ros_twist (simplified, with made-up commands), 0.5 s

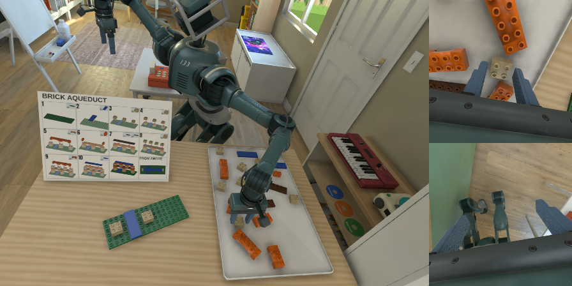R 359 -211 1074, 0 0 -100, 0 -100 0, 110. L 240 678 834, 0 0 -100, 88 -48 0, 42. Base. Camera 645 894 1526, -52 -54 -66, -80 57 17

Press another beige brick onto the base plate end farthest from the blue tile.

right_twist: {linear: {x: 0.000, y: 0.000, z: 0.000}, angular: {x: 0.00, y: 0.00, z: 0.00}}
right_gripper: {position: 0.110}
left_twist: {linear: {x: -0.001, y: 0.000, z: -0.012}, angular: {x: 0.00, y: 0.00, z: 0.00}}
left_gripper: {position: 0.000}
cmd_vel: {linear: {x: 0.000, y: 0.000}, angular: {z: 0.000}}
